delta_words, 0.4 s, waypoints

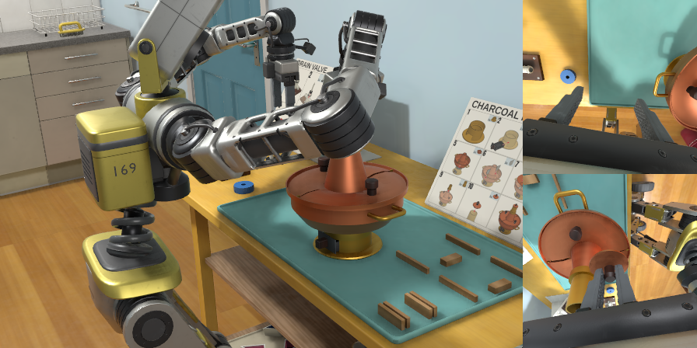R 135 395 1284, -20 94 28, -83 -1 -56, 17. L 30 443 1651, 0 100 0, 33 0 -94, 79. Base. Camera 712, -2 35 94, 100 6 0

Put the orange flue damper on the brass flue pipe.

R right 15 up 58 away 72 tipaway 0 close 17 L right 0
